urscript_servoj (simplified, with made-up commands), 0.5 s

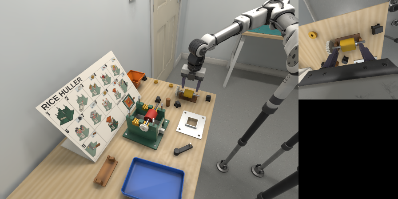R joints 101 96 -107 129 -96 73 -43, 522 -227 76, 0 1 -100, -95 32 0, 66. Torso joints 653. Base. Camera 669 437 614, 8 -71 -69, -100 -9 -2
servoj([1.7645, 1.6741, -1.8760, 2.2546, -1.6791, 1.2660, -0.7557])
rq_move(103)
set_torso([0.653])
set_base([0.000, 0.000, 0.0000])

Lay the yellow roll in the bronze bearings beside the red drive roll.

servoj([1.7504, 1.6480, -1.9216, 2.2386, -1.7262, 1.2443, -0.7470])
set_base([0.000, 0.000, -0.0001])
